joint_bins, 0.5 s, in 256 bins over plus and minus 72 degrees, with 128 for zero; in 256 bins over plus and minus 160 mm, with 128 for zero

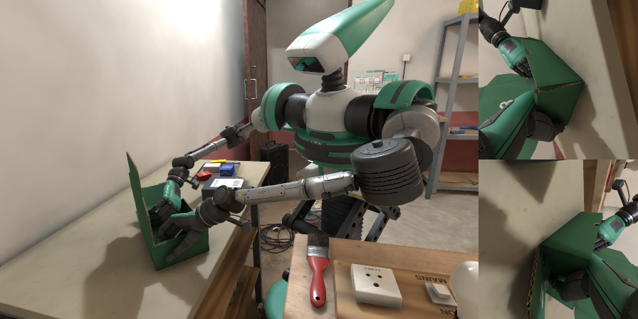R joints 23 63 -24 107 74 -35 -92, 577 -288 23, 80 -16 -57, 6 98 -20, 0, tips 19 44 122, 20 56 126, 3 49 125, -12 46 119, -28 49 109. L joints 95 20 -107 88 41 -27 -14, 610 -82 29, 76 2 -65, 9 99 12, 7, tips 13 -41 124, 21 -64 124, 5 -61 125, -12 -61 121, -27 -63 109. Torso joints 191. Base. Camera 781 479 456, -56 -77 -31, -80 60 -6

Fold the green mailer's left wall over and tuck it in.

127 128 128 129 128 129 128 0 128 128 128 128 128 128 128 128 128 128 128 128 128 128 128 127 128 129 128 127 127 127 0 128 127 127 128 129 128 128 129 128 128 128 128 128 130 128 129 129 128 128
